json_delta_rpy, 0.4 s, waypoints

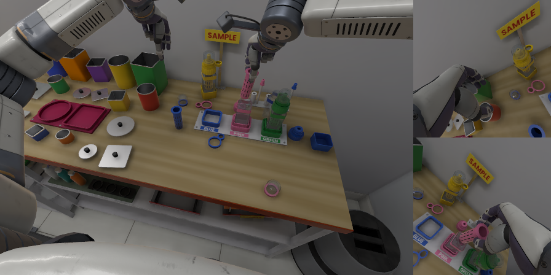R 614 1 225, 5 0 -100, 99 15 5, 24, tips 15 28 124, 24 66 125, 6 67 125, -10 43 56, -22 42 51. L 650 279 243, 0 1 -100, -99 -17 0, 48, tips 15 -15 124, 24 -78 125, 6 -79 125, -10 -40 66, -21 -39 59. Base. Camera 123 17 530, 60 14 -79, 23 -97 0

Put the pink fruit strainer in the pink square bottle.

{"right": {"position": {"x": -0.8, "y": -0.1, "z": -5.5}, "rotation": {"roll": -4.3, "pitch": -1.0, "yaw": 1.2}, "grip": 0.10, "thumb": {"thumb_x": 0.8, "thumb_y": 9.0, "thumb_z": -2.6}, "index": {"index_x": -0.6, "index_y": -3.9, "index_z": -0.9}, "middle": {"middle_x": -0.1, "middle_y": -4.8, "middle_z": -1.8}, "ring": {"ring_x": -0.1, "ring_y": 0.2, "ring_z": -0.1}, "little": {"little_x": 0.4, "little_y": 0.0, "little_z": -0.1}}, "left": {"position": {"x": -0.1, "y": 0.0, "z": -0.2}, "thumb": {"thumb_x": 0.2, "thumb_y": 0.3, "thumb_z": 0.0}, "index": {"index_x": 0.0, "index_y": 0.1, "index_z": 0.0}, "middle": {"middle_x": -0.1, "middle_y": -0.2, "middle_z": 0.0}, "ring": {"ring_x": -0.1, "ring_y": -0.2, "ring_z": -0.1}, "little": {"little_x": 0.3, "little_y": 0.0, "little_z": 0.0}}}
